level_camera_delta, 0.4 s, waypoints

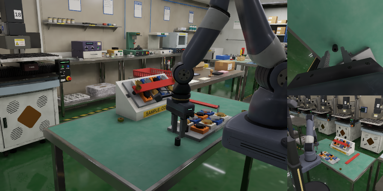R 139 349 766, 0 100 0, -47 0 88, 38. Base. Camera 404, 1 27 96, 100 -3 0

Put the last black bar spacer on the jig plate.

R500537500 B500500500
